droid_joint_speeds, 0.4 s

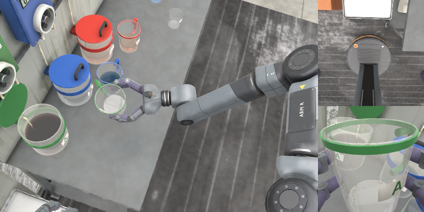R joints 39 94 -93 105 75 39 74, 590 -518 209, 92 31 -22, 37 -89 27, 93, tips 22 -57 176, 22 56 176, -22 53 176, -22 -54 176. L joints 96 30 -83 94 -84 100 -25, 535 -11 460, 0 0 -100, 0 -100 0, 151, tips 22 88 176, 22 -88 176, -22 -88 176, -22 88 176. Torso joints 852. Camera 368 -57 1173, 6 -46 -88, -95 -31 10

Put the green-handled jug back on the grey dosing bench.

[-0.34, -0.21, -0.22, -0.68, -0.74, 0.89, 1.02, 0.48, 0.000, 0.000, 0.000, 0.000, 0.000, 0.000, 0.000, 0.000, 0.000, 0.000, 0.000, 0.000, 0.00, 0.00, 0.00, 0.00, 0.00, 0.00, 0.00, 0.00, 0.000, 0.000, 0.000, 0.000, 0.000, 0.000, 0.000, 0.000, 0.000, 0.000, 0.000, 0.000, 0.000]
